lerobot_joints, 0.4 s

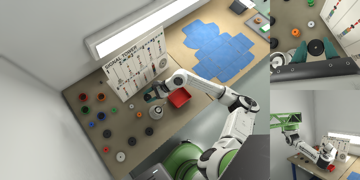R joints 97 68 -103 110 -77 59 -61, 703 -92 70, 29 64 -71, 91 -42 0, 48. Torso joints 354. Base. Camera 602 138 860, 22 -25 -94, -70 -72 2
{"j1.pos": 96.9, "j2.pos": 68.2, "j3.pos": -103.2, "j4.pos": 109.7, "j5.pos": -76.6, "j6.pos": 59.1, "j7.pos": -61.4, "grip.pos": 51, "t1.pos": 354.4, "forward.pos": 0.0, "left.pos": 0.0, "turn_left.pos": 0.0}

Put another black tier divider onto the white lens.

{"j1.pos": 101.4, "j2.pos": 75.2, "j3.pos": -95.3, "j4.pos": 114.3, "j5.pos": -67.7, "j6.pos": 65.4, "j7.pos": -60.2, "grip.pos": 47, "t1.pos": 354.4, "forward.pos": 0.0, "left.pos": 0.0, "turn_left.pos": 0.0}
